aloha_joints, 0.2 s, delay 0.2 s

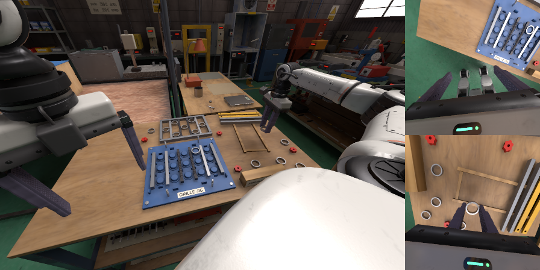R joints 85 98 -82 80 -88 92 -73, 315 -655 944, 3 2 -100, 82 -57 1, 39. L joints 115 10 -86 93 115 -96 85, 372 -22 1093, 0 0 -100, 0 -100 0, 128. Torso joints 358. Base. Head -43 39. Camera 132 -59 1338, 57 -53 -63, -68 -73 0
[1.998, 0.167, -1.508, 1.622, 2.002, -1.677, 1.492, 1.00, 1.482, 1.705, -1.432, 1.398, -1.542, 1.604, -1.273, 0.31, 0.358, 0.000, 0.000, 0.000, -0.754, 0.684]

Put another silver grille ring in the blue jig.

[1.999, 0.167, -1.507, 1.624, 2.001, -1.676, 1.493, 1.00, 1.446, 1.688, -1.403, 1.694, -1.483, 1.563, -0.991, 0.23, 0.358, 0.000, 0.000, 0.000, -0.754, 0.684]
